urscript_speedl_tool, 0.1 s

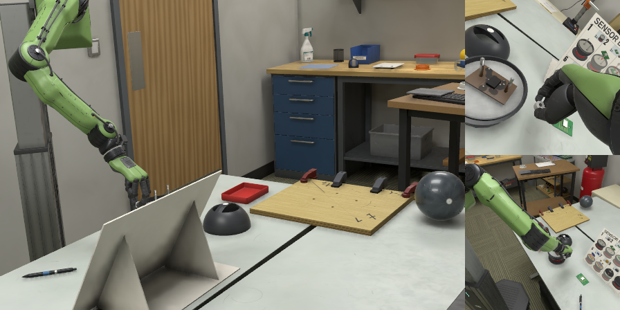R -307 579 1726, -2 100 2, 83 3 -56, 10, tips 15 35 124, 24 61 126, 6 59 124, -10 43 56. Base. Camera 1446, -1 25 97, 100 5 0

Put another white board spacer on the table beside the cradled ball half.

speedl(in_tool([-0.065, 0.005, 0.222, 0.00, 0.00, 0.00]), a=5)
rq_move(255)
set_thumb([0.000, 0.000, 0.000])
set_index([0.000, 0.000, 0.000])
set_middle([0.000, 0.000, 0.000])
set_ring([0.000, 0.000, 0.000])
set_base([0.000, 0.000, 0.00])
